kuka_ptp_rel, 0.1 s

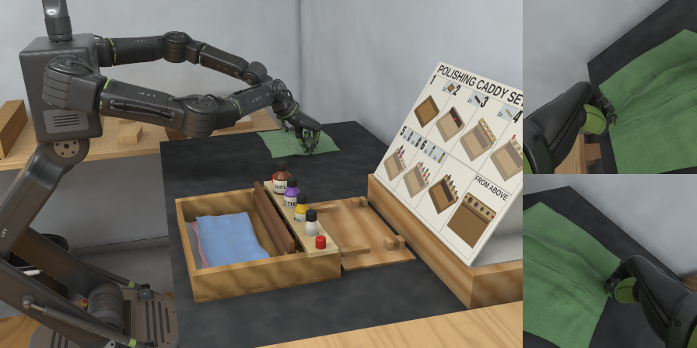R joints 72 13 -72 55 44 -61 47, 684 -70 15, 0 6 -100, 100 0 0, 0, tips 16 46 123, 15 62 125, 6 45 63, -10 42 56, -22 42 51. L joints 89 21 -109 58 -109 44 -126, 689 148 14, 0 -5 -100, -100 -3 0, 0, tips 16 -38 123, 17 -58 124, 7 -45 62, -10 -43 56, -22 -42 51. Torso joints 370. Base. Camera 222 -1564 591, 19 90 -39, 97 -23 -5

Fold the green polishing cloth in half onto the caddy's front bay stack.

R: PTP_REL {A1 0.01, A2 0.15, A3 0.00, A4 0.53, A5 -0.09, A6 -0.30, A7 0.28}
L: PTP_REL {A1 0.01, A2 0.02, A3 0.00, A4 0.05, A5 -0.04, A6 0.01, A7 0.04}
